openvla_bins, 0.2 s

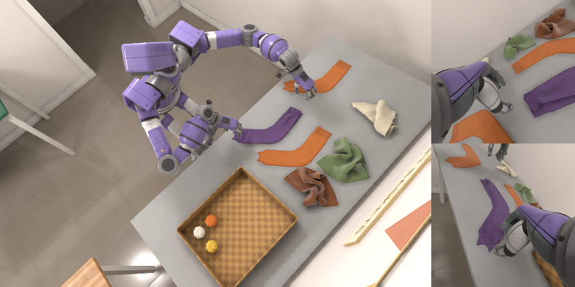R 89 -72 1386, 20 42 89, 97 5 -24, 47, tips 15 16 124, 21 78 125, 4 78 125, -13 78 122. L 441 -247 1341, 20 41 89, -74 -53 41, 47, tips 15 -16 124, 21 -78 125, 4 -78 125, -13 -78 122. Base. Camera 1311, -19 -41 -89

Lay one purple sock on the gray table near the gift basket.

128 128 129 128 128 128 114 128 130 128 128 127 127 128 126 128 128 125 128 128 128 128 128 128 128 126 128 128 128 128 128 128 128 128 128 128 128 128 128 128 128
